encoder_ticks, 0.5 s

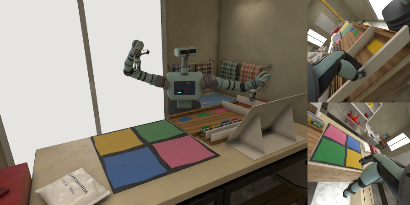R joints 107 85 -44 92 -138 135 163, 441 -331 348, 0 0 -100, 100 0 0, 81, tips 13 -10 103, 18 89 104, 3 90 105. L joints -22 71 57 99 159 -129 -9, 264 530 68, 0 -1 -100, -57 82 -1, 4, tips 13 -29 105, 18 -45 106, 4 -46 106. Torso joints 264. Base. Camera 1919 14 589, -94 -15 -31, -15 99 -5
3264,3012,1551,3090,475,3586,3908,81,13,-10,103,18,89,104,3,90,105,1799,2853,2702,3172,3860,583,1946,4,13,-29,105,18,-45,106,4,-46,106,264,0,0,2048

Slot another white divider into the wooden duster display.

3264,3012,1551,3090,475,3586,3908,81,13,-10,103,18,89,104,3,90,105,1801,2849,2698,3173,3855,585,1943,0,14,-37,103,18,-39,104,3,-43,104,264,0,0,2048
